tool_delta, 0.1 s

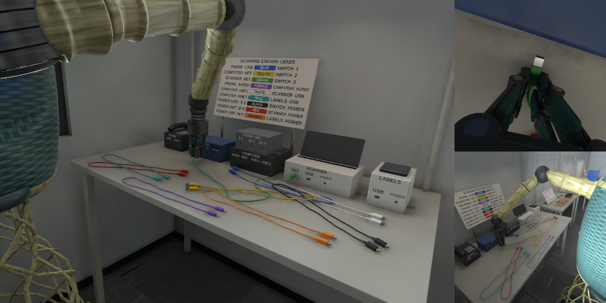R -117 362 1241, 0 100 1, 79 1 -61, 13. Base. Camera 1188, 1 27 96, 100 -4 0

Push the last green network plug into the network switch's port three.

R504501499500500500487 B500500500
